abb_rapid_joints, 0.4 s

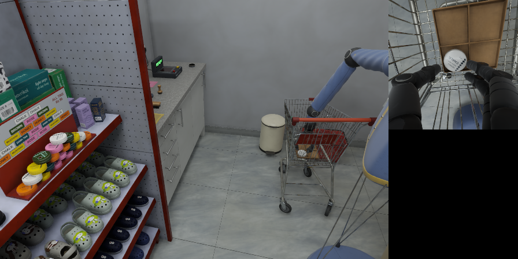R joints 73 61 -141 84 -22 -10 -82, 533 -691 515, 9 -11 -99, -95 -30 -5, 56, tips 0 -40 177, 15 39 178, -15 38 178. Torso joints 772. Base. Camera 234 1163 1803, 50 -69 -53, -83 -56 -5
MoveAbsJ [73.4,61.0,-141.4,83.6,-21.9,-10.3,-81.9], vmax, fine, tool0;
g_MoveTo 56.0;
Set_thumb [0.0,-39.9,176.6];
Set_index [15.2,38.8,178.4];
Set_middle [-15.2,38.4,178.5];
Set_torso [772.1];
Set_base [0.0,0.0,0.0];

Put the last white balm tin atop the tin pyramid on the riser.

MoveAbsJ [66.9,61.4,-134.1,79.7,-22.7,-9.7,-85.0], vmax, fine, tool0;
Set_thumb [0.0,-40.1,176.9];
Set_middle [-15.2,38.4,178.6];
Set_base [0.1,0.0,0.0];
